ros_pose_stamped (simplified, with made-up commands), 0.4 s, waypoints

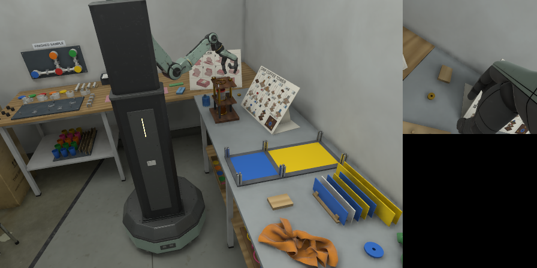R 349 -598 226, -1 1 -100, -13 -99 -1, 26, tips 19 25 149, 20 87 150, 8 52 89, -13 48 80. Base. Camera -1389 -131 885, 83 -11 -54, -18 -98 -7
pose: {position: {x: 0.3491, y: -0.5977, z: 0.2260}, orientation: {x: -0.998, y: 0.067, z: 0.004, w: 0.005}}
gripper: {position: 0.0258}
thumb: {thumb_x: 0.0191, thumb_y: 0.0248, thumb_z: 0.1487}
index: {index_x: 0.0200, index_y: 0.0874, index_z: 0.1501}
middle: {middle_x: 0.0082, middle_y: 0.0520, middle_z: 0.0894}
ring: {ring_x: -0.0134, ring_y: 0.0483, ring_z: 0.0796}
base: {forward: 0.0000, left: 0.0000, turn_left: 0.000}

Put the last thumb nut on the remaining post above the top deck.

pose: {position: {x: 0.4103, y: -0.6831, z: 0.1477}, orientation: {x: -1.000, y: 0.015, z: -0.001, w: -0.002}}
gripper: {position: 0.0259}
thumb: {thumb_x: 0.0189, thumb_y: 0.0248, thumb_z: 0.1491}
index: {index_x: 0.0199, index_y: 0.0873, index_z: 0.1501}
middle: {middle_x: 0.0082, middle_y: 0.0521, middle_z: 0.0896}
ring: {ring_x: -0.0134, ring_y: 0.0483, ring_z: 0.0797}
base: {forward: 0.0001, left: 0.0000, turn_left: 0.000}
